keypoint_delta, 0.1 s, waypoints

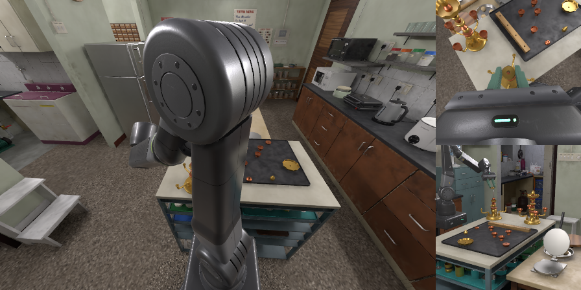R -136 416 492, 37 74 56, 83 0 -55, 29. Base. Camera 679, 0 61 79, 100 0 0

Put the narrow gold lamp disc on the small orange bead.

R510505515524500485476501516 B500500500
